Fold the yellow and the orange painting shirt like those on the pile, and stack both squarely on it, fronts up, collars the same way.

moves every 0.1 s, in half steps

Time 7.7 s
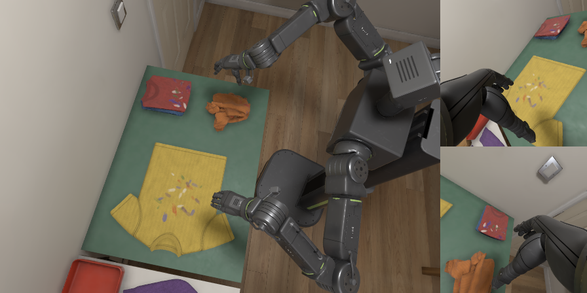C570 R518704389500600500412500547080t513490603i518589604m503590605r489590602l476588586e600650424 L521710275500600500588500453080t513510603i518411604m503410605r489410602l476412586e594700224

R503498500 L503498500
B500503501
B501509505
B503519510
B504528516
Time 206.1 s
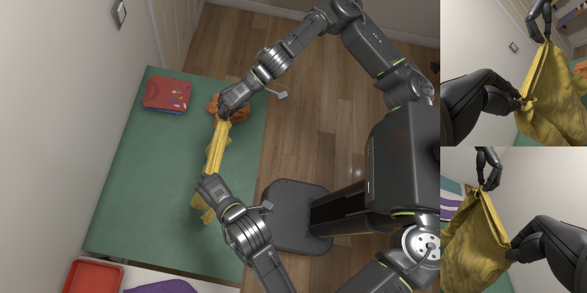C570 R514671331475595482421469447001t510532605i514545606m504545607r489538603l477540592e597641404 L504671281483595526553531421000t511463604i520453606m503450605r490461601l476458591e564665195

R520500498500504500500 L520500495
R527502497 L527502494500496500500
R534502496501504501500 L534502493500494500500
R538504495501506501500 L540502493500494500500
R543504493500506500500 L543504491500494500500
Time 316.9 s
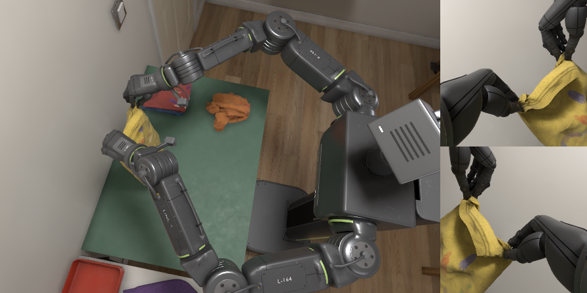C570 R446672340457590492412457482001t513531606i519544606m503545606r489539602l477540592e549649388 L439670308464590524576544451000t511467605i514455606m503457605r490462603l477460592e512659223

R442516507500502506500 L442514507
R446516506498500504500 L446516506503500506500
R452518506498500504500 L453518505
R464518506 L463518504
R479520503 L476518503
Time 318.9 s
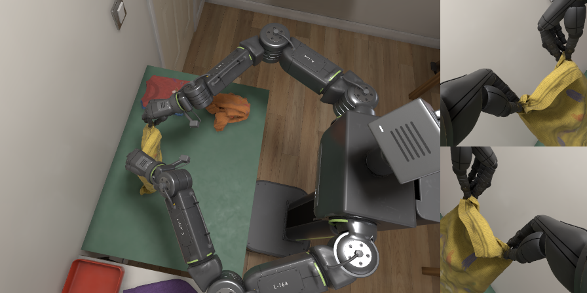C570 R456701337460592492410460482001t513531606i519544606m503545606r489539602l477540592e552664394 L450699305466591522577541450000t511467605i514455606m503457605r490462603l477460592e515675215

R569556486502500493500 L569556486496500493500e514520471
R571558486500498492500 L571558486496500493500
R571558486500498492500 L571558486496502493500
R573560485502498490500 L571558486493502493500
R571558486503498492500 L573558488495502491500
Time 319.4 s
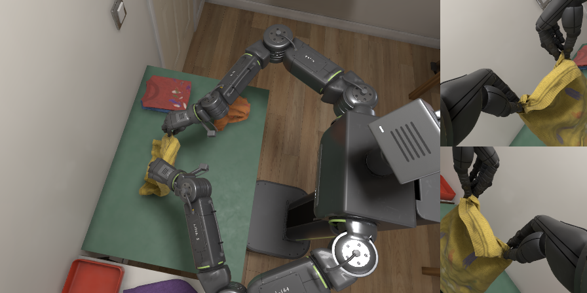C570 R471714334465594493408465481001t513531606i519544606m503545606r489539602l477540592e557670398 L464711302470593520578536449000t511467605i514455606m503457605r490462603l477460592e519680209

R570556485503498492500 L570556487496502493500
R569554486502498493500 L569556486496502493500
R567552487500498492500 L567552487495502494500
R564550487500498492500e515522508 L564552487495502494500
R560548488e513520505 L561548490496502493500
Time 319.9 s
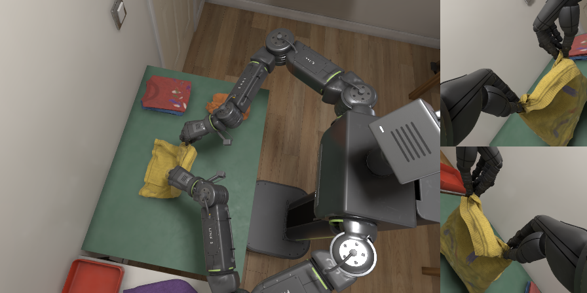C570 R485726331471595494407470480001t513530606i519544606m503545606r489539602l477540592e561676401 L479723299475595517579530446000t511467605i514455606m503457605r490462603l477460592e523687204

R554544488502498493500 L556544490
R549540491 L549538491496500496500
R544534492502498493500 L544534492496500496500e507512493
R540530493 L537528493496502496500
R533524494502500496500 L533524494
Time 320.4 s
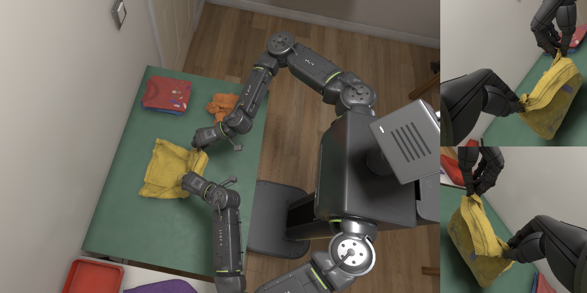C570 R495734329475597494406474478001t513530606i519544606m503545606r489539602l477540592e564680402 L489732297478597515580526445000t511467605i514455606m503457605r490462603l477460592e525690202

R524518494 L524516497
R517510495500500497500 L519512497499500499500
L510506496499500499500
hold
hold
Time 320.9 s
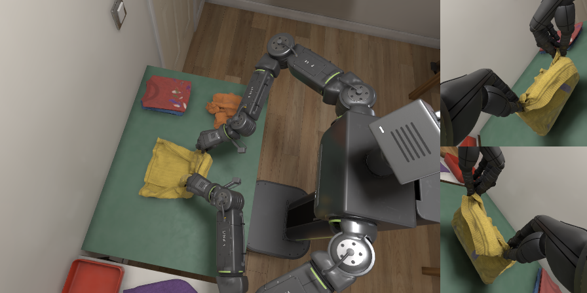C570 R498737329477597494405476478001t513530606i519544606m503545606r489539602l477540592e565681402 L492734297480597514580524445000t511467605i514455606m503457605r490462603l477460592e526692202

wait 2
L500498500
R500498500 B499500500
R496500501 L497498500 B498500500
R494498503 L496498501 B497500500
R493498501 L493498501 B495500500
R490498501 L489498502 B494500500
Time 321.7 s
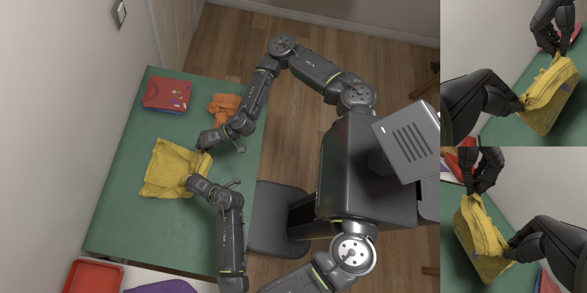C570 R498737329477597495405476479001t513530606i519544606m503545606r489539602l477540592e566681402 L492734297480597514580524445000t511467605i514455606m503457605r490462603l477460592e527691202

R487498501 L486498502 B493500500
R484498504 L484498504 B492499500
R480500505 L480500505 B491499501
R478498506 L479498503 B490500501
R476498506 L477498505 B489500500
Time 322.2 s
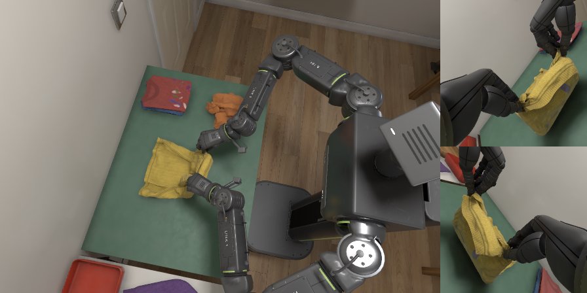C570 R499737329477597494405476478001t513530606i519544606m503545606r489539602l477540592e568681400 L492734297480597514580524445000t511467605i514455606m503457605r490462603l477460592e531691202

R473498503 L473498503 B488500500
R471498504501500501500 L471498504 B487499500
R470498506e484492488 L467498506 B486499500
R469498507e484492488 L469498507 B486499500
R466498507e484492488 L466498507 B485500501
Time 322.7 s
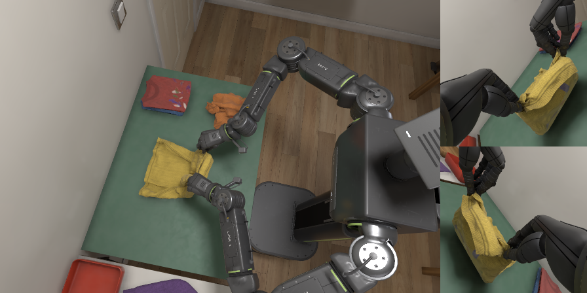C570 R499737329477597495405476478001t513530606i519544606m503545606r489539602l477540592e573680397 L493734297480597514580524445000t511467605i514455606m503457605r490462603l477460592e536690204

R464498506e482494486 L464498506 B485500501
R463498507e482492486 L463498504 B484500501
R463498507 L463498507 B484499500
R461498508 L461498508 B483499500
R461498508 L461498508 B483499500
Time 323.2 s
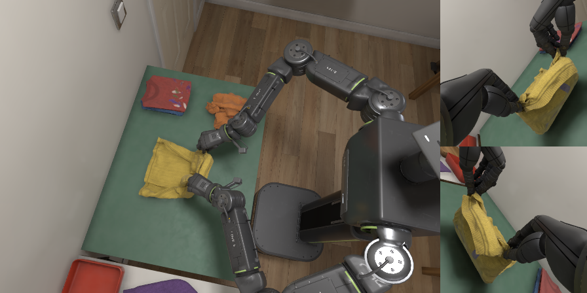C570 R499737329477597495405476478001t513530606i519544606m503545606r489539602l477540592e578678393 L493734296480597514580524445000t511467605i514455606m503457605r490462603l477460592e543689205

R461498508 L460498507e486488521 B483500501
R460498507 L460498507 B483500501
R460498507 L459498505 B483499500
R460498507 L460498507500502500500 B483499500
R460498510 L461498508 B483499501
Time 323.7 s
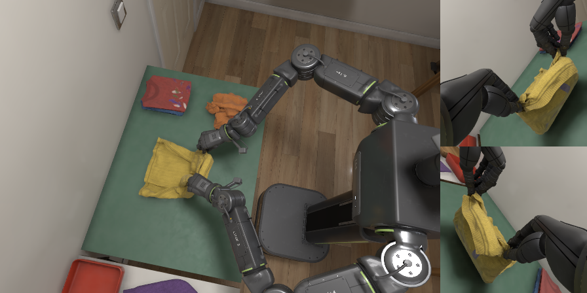C570 R499737329477597495405476478001t513530606i519544606m503545606r489539602l477540592e583678388 L493734296480597514580524445000t511467605i514455606m503457605r490462603l477460592e550687208

R461498508 L461498508 B483499501
R463498507 L461498508 B483499500
R463498507 L462498505 B484500500
R464498506500502500500e476488473 L464498506 B485500500
R466498507 L464498506 B486500501
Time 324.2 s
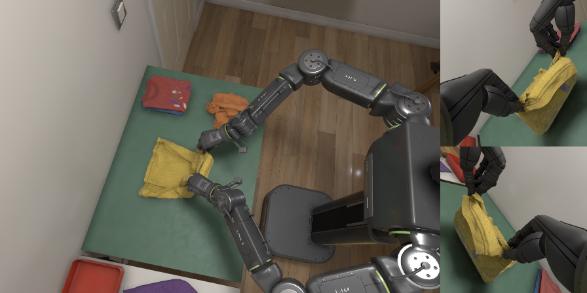C570 R499737329477597495405476478001t513530606i519544606m503545606r489539602l477540592e587676382 L493734297480597514580524444000t511467605i514455606m503457605r490462603l477460592e556686212

R467498506 L466498507 B486499501
R469496507 L469496507 B486499500
R473498506 L473496506 B487499500
R476498506 L476496506 B488500500
R476498503 L476498503e493490525 B489500500
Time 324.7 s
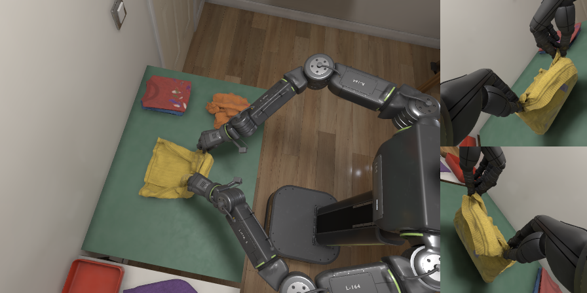C570 R499737329477597495405476478001t513530606i519544606m503545606r489539602l477540592e591675376 L493734297480597514580524444000t511467605i514455606m503457605r490462603l477460592e562685216

R476498503 L476500503e493490525 B490500500
R479498503 L479498503 B492500501
R483498505 L483500502 B493500501
R484498504 L484498504 B493499500
R489498502 L487498501 B494499500
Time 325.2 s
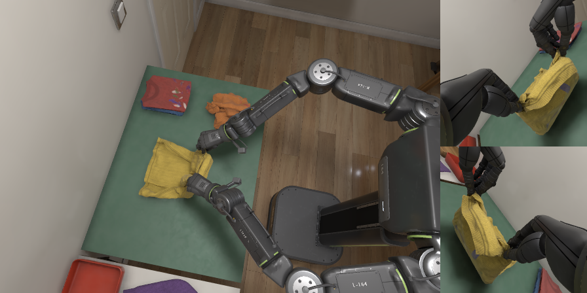C570 R499737329477597495405476478001t513530606i519544606m503545606r489539602l477540592e593674372 L492735296480597514580524445000t511467605i514455606m503457605r490462603l477460592e565683219

R494498503 L493496501 B496500500
R496498501 L496496501 B497500500
R496498498 L496498501
R499498499
hold
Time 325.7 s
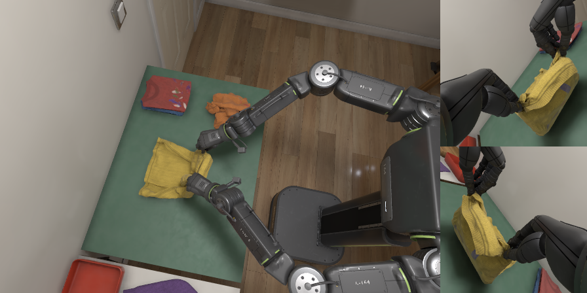C570 R498737329477597495405476478001t513530606i519544606m503545606r489539602l477540592e593674370 L492734297480597514580524445000t511467605i514455606m503457605r490462603l477460592e566683220

hold
hold
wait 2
R504496499
Re497504497 L503496500e498504504
Re497508500 Le497510503
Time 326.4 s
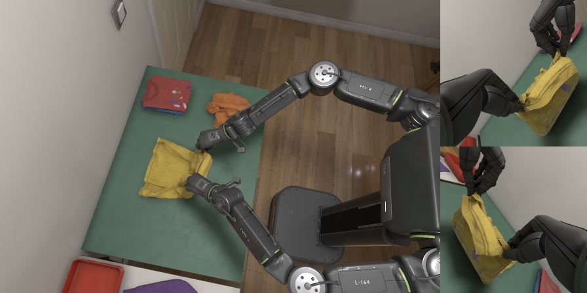C570 R498737329477597495405476478001t513530606i519544606m503545606r489539602l477540592e593674370 L492734297480597514580524445000t511467605i514455606m503457605r490462603l477460592e566683220

Re499512501 Le496516498
Re498516504 Le496520498
Re498518504 Le494522497
R503496500e500520506 Le494524497
Re501522504 Le494526497
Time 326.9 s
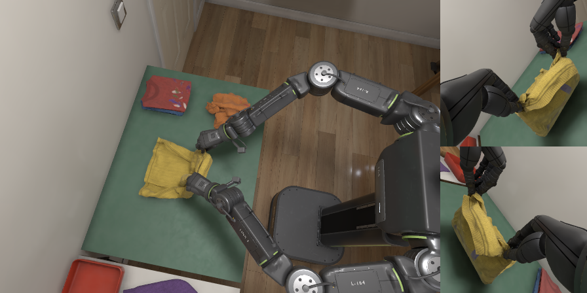C570 R498737329477597495405476478001t513530606i519544606m503545606r489539602l477540592e594677372 L492734297480597514580524445000t511467605i514455606m503457605r490462603l477460592e566687219

Re501524504 Le496526498
Re500524503 Le496526498
R504500499e501524501 Le497524500
Re500522500 Le497524500
Re500520500 L504500499e497520503
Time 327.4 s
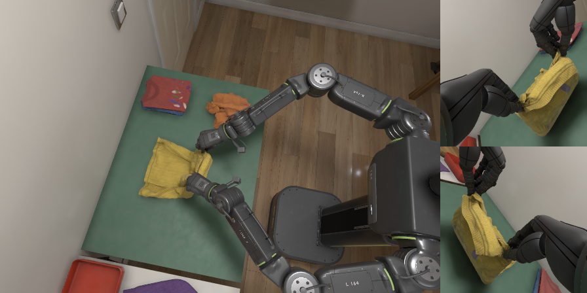C570 R498737329477597495405476478001t513530606i519544606m503545606r489539602l477540592e594682373 L492734297480597514580524445000t511467605i514455606m503457605r490462603l477460592e565692218

Re499516499 Le497516503
hold
R504500499 L503500500
hold
hold
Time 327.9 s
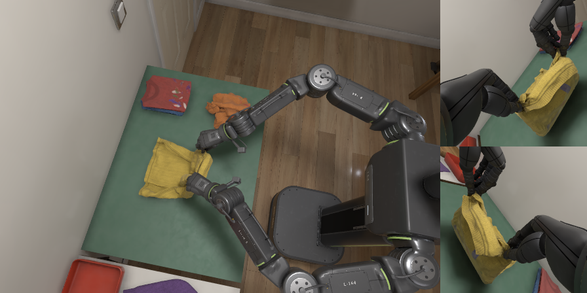C570 R498737329477597495405476478001t513530606i519544606m503545606r489539602l477540592e594683374 L492734297480597514580524445000t511467605i514455606m503457605r490462603l477460592e565694217

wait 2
R507502499 L507502499
R511508498 L513508496
R521514497 L523516495
R530522494 L531524493
R541530492 L541530492
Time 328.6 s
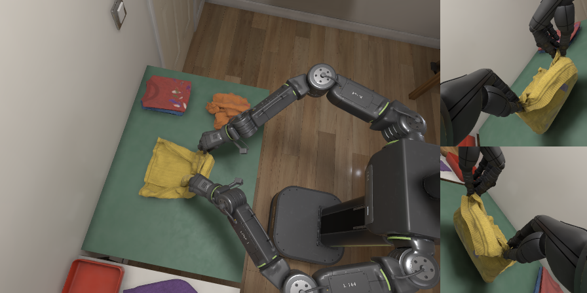C570 R501739329477597495405476478001t513530606i519544606m503545606r489539602l477540592e595684375 L495737296480597514580524445000t511467605i514455606m503457605r490462603l477460592e565696215

R549536491 L549536491
R554542491 L556544490
R558548490 L560550488
R563552489 L564554487
R564554487 L567554487500502500500
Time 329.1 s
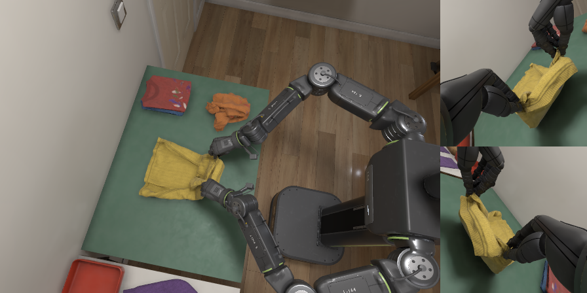C570 R512748327477597495405476478001t513530606i519544606m503545606r489539602l477540592e600691381 L506746294480597514580524445000t511467605i514455606m503457605r490462603l477460592e568702208

R566552486 L569554486
R566552489e525538521 L569554486
R566550489e521532516 L567554487
R563548489 L564552487
R557544488 L560548488e518526481
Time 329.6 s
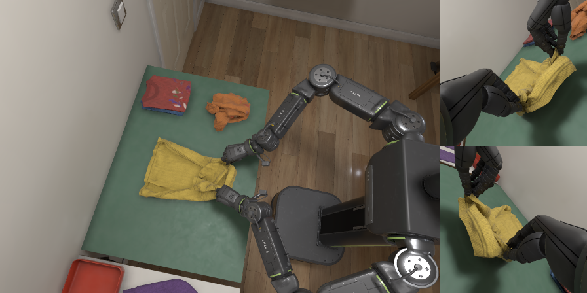C570 R525759324477597495405476478001t513530606i519544606m503545606r489539602l477540592e605698386 L520758292480597514579525444000t511467605i514455606m503457605r490462603l477460592e573710202

R553540490499500501500 L556542490
R547536492 L551538491
R546534493 L549536491
R544532492 L546536491
R546532491500500503500 L546534491501500501500
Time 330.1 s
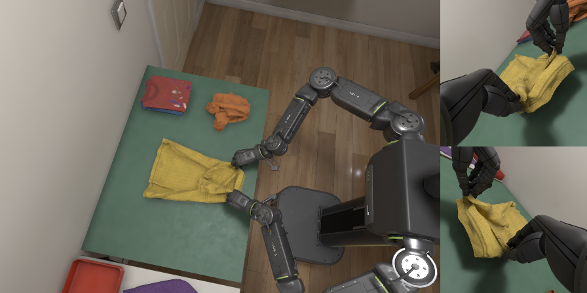C570 R535767322476597494406475478001t513530606i519544606m503545606r489539602l477540592e610705388 L530766289480597514579524444000t511467605i514455606m503457605r490462603l477460592e577715198

R546532491 L549534491503500503500
R546532491498500504500 L549534491
R544532492498500504500 L549534491503500503500
R544530492498500504500e520526504 L546532491503500503500
R540528493498500504500e517522504 L543530491504500504500
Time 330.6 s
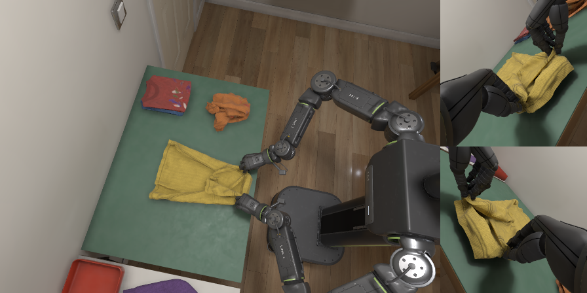C570 R544774320473596494406472479001t513530606i519544606m503545606r489539602l477540592e615712389 L540774288478596516579527445000t511467605i514455606m503457605r490462603l477460592e582722195

R537524493498500504500 L539528492
R531520493 L534524493501500504500
R527516494498500504500 L529520496501500504500
R520512495 L521514497
R514510498500500503500 L516508496
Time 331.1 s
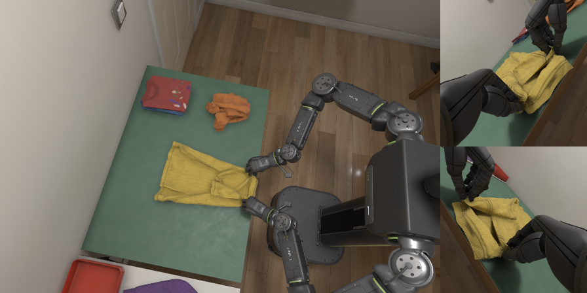C570 R550779319470595493407470479001t513530606i519544606m503545606r489539602l477540592e618716390 L546779286475595517578530445000t511467605i514455606m503457605r490462603l477460592e587726193

hold
R506502500
L503500500
hold
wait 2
R503502500501500499500 L501502499
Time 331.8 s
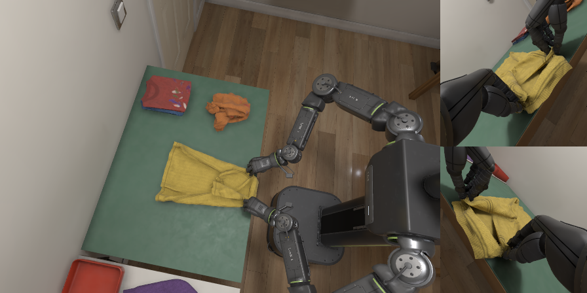C570 R551779319470595493407469479001t513530606i519544606m503545606r489539602l477540592e619717390 L547779286475595517578530445000t511467605i514455606m503457605r490462603l477460592e587727193

R503504500t502519492i498492496m500497497r500505501l499505501 L503504497499500499500t503484493i503509496m500500498r499494500l498495501e494494503
R504504499502500496500t500501498i499508501m500508499r498517502l498515501 L504506499499500496500t502502498i503496499m500489500r499487501l498486501
R506504500500500494500t500488499i499516500m500513500r500520501l499522500 L506504497497500494500t501515499i502485499m500484500r500478500l499477500
R506502500500500494500t500484499i500516499m500512499r500516499l501517500 L506504497t500518500i501484499r500483500l501482500
R508502500502500496500t500485500i500513498m500511500r502509499l501508499 L507500496497500497500t500516501i501486500m500489501r501490499l502490499
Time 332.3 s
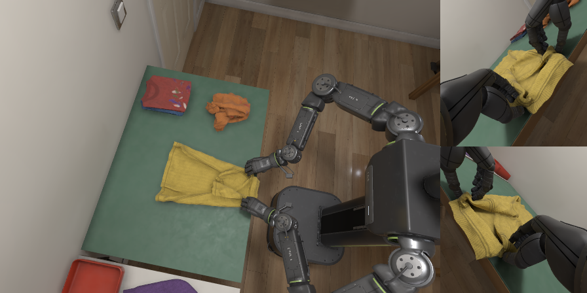C570 R552781319473596493406472479020t513523605i517557606m503556605r489557603l475560593e618717390 L548780286477596516579528445021t513477604i517444605m503443605r489443603l475440593e587726193

R508500500t500493500i500505499m500506500r501505499l502504499 L509500495t500507500i501494500m500495500r500495499l502496499
R511498500501500499500t500499500 L510498496499500499500t500501500i500499500
R511498500500500497500 L510498496499500499500
R513498502 L512498495
R513498502 L510498493499500499500
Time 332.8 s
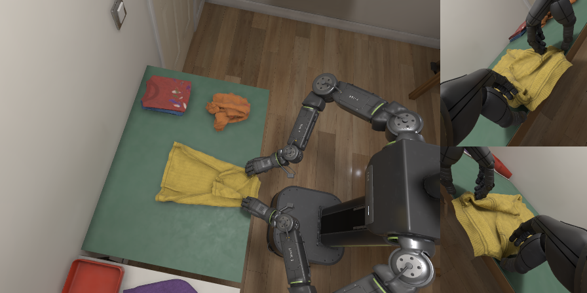C570 R554781319475597494406474479032t513517604i517562605m503562605r490562602l477564592e619716390 L550780285479597515579526445032t513483604i517438605m503439605r489438602l477436592e587726192

R513498502 L510498493
R513498502501500499500 L510498493499500499500
R511498500 L510498493
R510496502500500497500 L509498495499500499500
R510496502 L507496496
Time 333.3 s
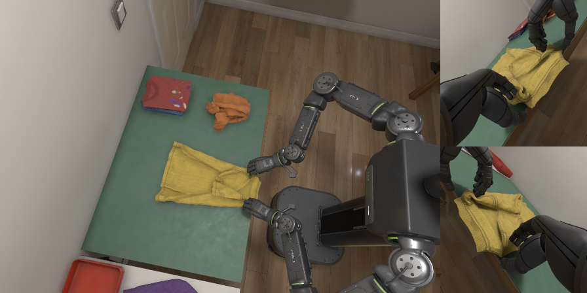C570 R556780320476597495406475479032t513517604i517562605m503562605r490562602l477564592e620716391 L551780284479597514579525444032t513483604i517438605m503439605r489438602l477436592e587725191

R508492500500500497500 L507492496499500499500
R507488502500498497500 L507486496497502497500
R507480502502498496500 L507480496
R507472502502498496500 L504472496497502497500
R506468500502498496500 L504468496497502497500
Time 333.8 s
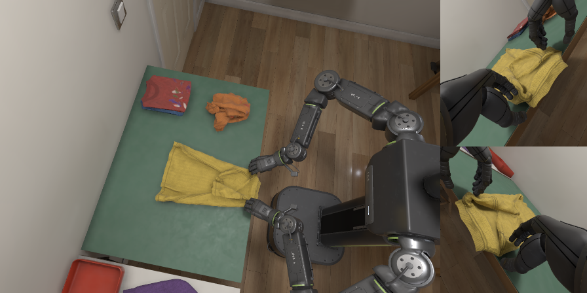C570 R557777320478597495405477478032t513517604i517562605m503562605r490562602l477564592e620714392 L553777283481597513579523443032t513483604i517438605m503439605r489438602l477436592e587724190

R504468502e494472508 L503466497497502497500
R498468504500496497500 L497468497497504497500
R494468508502494496500 L490468495499506496500
R485468514502490496500 L480470493499510496500
R478466517502486496500 L469468493497512497500
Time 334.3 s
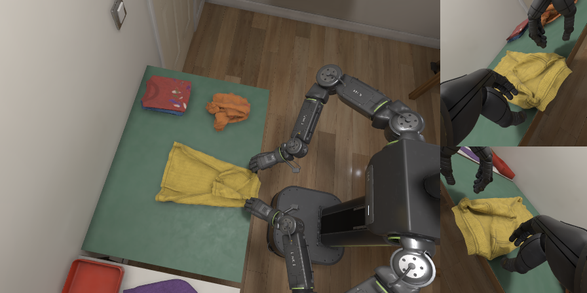C570 R557771321481598495405480474032t513517604i517562605m503562605r490562602l477564592e619708394 L551771282484598512578520440032t513483604i517438605m503439605r489438602l477436592e585719188

R469466523502484496500 L461466493497516497500
R464466525502482496500 L452466492497518497500e476448495
R458466528500482497500 L447464492497520497500
R453466529500480497500 L441464492497520497500
R452464530500480497500 L439466493497520497500
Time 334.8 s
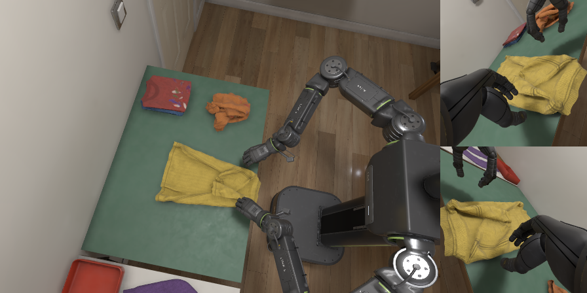C570 R549764327485599493409483462032t513517604i517562605m503562605r490562602l477564592e618698396 L541764280488599511569516430032t513483604i517438605m503439605r489438602l477436592e580708187

R452466530503480497500 L439466493499520499500
R453468529501480499500e472432487 L442470493499520499500
R456472526501482499500e471432483 L445470493499518499500e487472507
R462474524501484499500e471436480 L451474494500516500500e482462513
R468478521501486499500 L459476494500512500500
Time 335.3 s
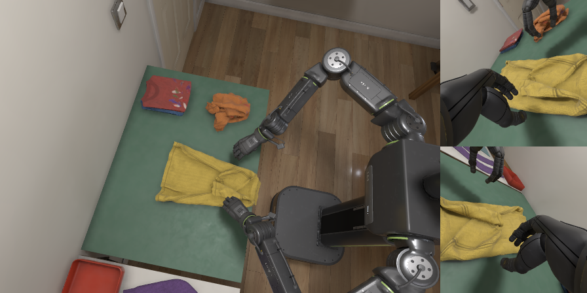C570 R539758333488599492415485449032t513517604i517562605m503562605r490562602l477564592e613685394 L529758279492599512559514421032t513483604i517438605m503439605r489438602l477436592e576700189

R477482516 L469482496499510501500
R484488512500494500500e484478485 L480488496
L490494498500504500500
hold
R501498499
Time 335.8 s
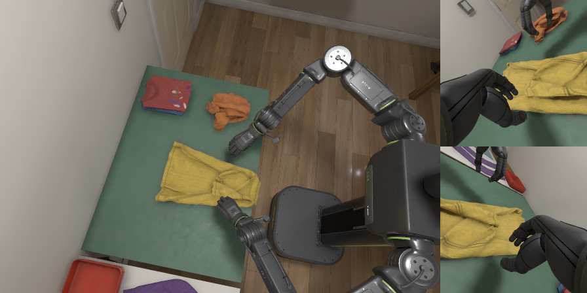C570 R535756335488599492418486445032t513517604i517562605m503562605r490562602l477564592e611680392 L524756278492599512555514418032t513483604i517438605m503439605r489438602l477436592e575696191

L503498500
hold
hold
B502500500
B509500500
B519500500
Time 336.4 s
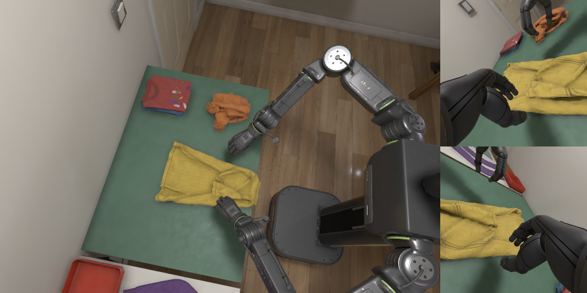C570 R533755335488599492418485445032t513517604i517562605m503562605r490562602l477564592e609680392 L522755279492599512555515418032t513483604i517438605m503439605r489438602l477436592e573696191

B530500500
B538499500
B545499500
B549500500
B551500500
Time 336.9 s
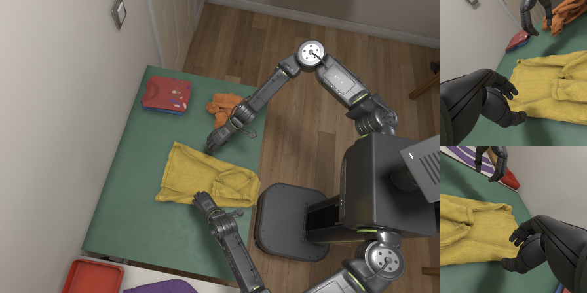C570 R510756340488599492418486445032t513517604i517562605m503562605r490562602l477564592e588680396 L499756284492599512555514418032t513483604i517438605m503439605r489438602l477436592e553696195

B551499500
B549499500
B545500500
B539500500
B531499500
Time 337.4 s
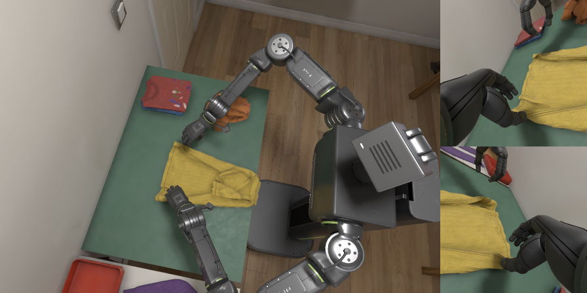C570 R486756345489599492418486445032t513517604i517562605m503562605r490562602l477564592e564680402 L475756288492599512555514418032t513483604i517438605m503439605r489438602l477436592e528696200

B522499500
B512500500
hold
hold
hold
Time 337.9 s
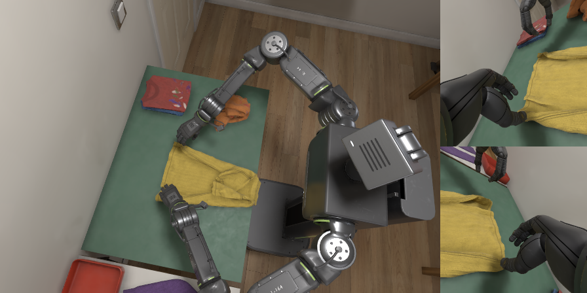C570 R483755346488599492418486445032t513517604i517562605m503562605r490562602l477564592e558680403 L472755289492599512555514418032t513483604i517438605m503439605r489438602l477436592e522696201

hold
hold
hold
hold
hold
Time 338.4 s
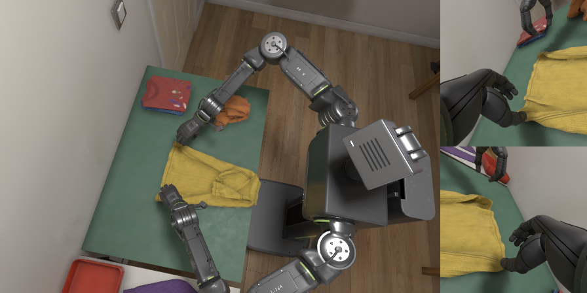C570 R482756346488599492418486445032t513517604i517562605m503562605r490562602l477564592e558680403 L471756289492599512555514418032t513483604i517438605m503439605r489438602l477436592e522696201

R501500499500498500500t500502500i500498500m500498500r500498500l500498500 L500500500500502500500t500498500i500502500m500502500r500502500l500502500
R499506501501496499500t500505500e489502491 L496504501499504499500t500495500m500501500
R493512504503492497500t500502500e486502488 L490510501496508498500t500498500m500501500
R488516505503488497500e485506487 L484516501496512498500t500495500i500503500m500501500
R483518508504484496500 L480520499496516498500t500501500i500501500
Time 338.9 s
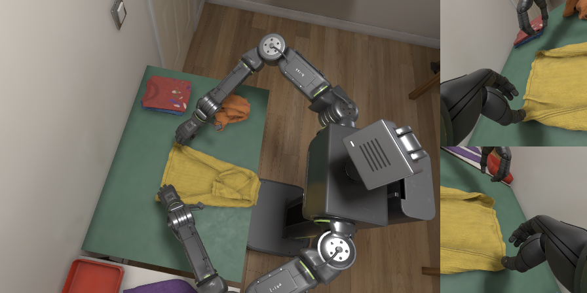C570 R481758347490599493420488441027t513520604i517560605m503560605r490560602l477562592e556680401 L469758289494599510551512415025t513478604i517441605m503440605r489440602l477438592e521696203

R478522509504480496500t500499500 L476522500494520497500
R476526509506478495500 L472526499494522497500i500499500
R474528510506476495500 L469528501492524497500
R474530510506474495500 L469530501492524497500t500501500
R474530510506474495500 L469528501493524498500
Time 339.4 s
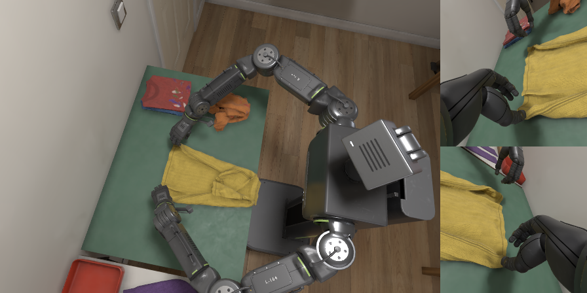C570 R475764349496600496431494428028t513519604i517560605m503560605r490560602l477562592e553690399 L463764289498600506536506407027t513481604i517441605m503441605r489440602l477438592e518700210

R476528509504476496500 L470528500493524498500
R477526510504478496500 L473528500493524498500
R480524508506480497500 L476524500493520498500
R483520508506482497500 L480520502494518500500
R488516505504486499500 L486514499496512501500
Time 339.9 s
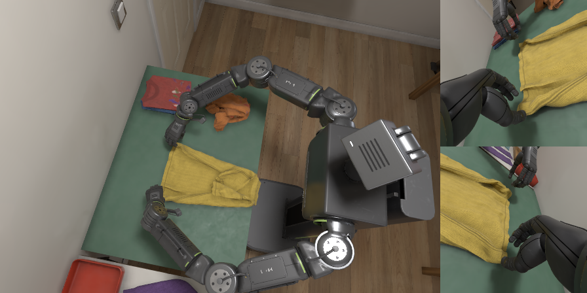C570 R470770351499600499443499418028t513519604i517560605m503560605r490560602l477562592e549699392 L457769289500600502522501402028t513481604i517440605m503441605r489440602l477438592e516706220

R493508504 L492510500496508501500
R499504501501496499500 L497504500499504501500
hold
hold
hold
R501502499 L503502500
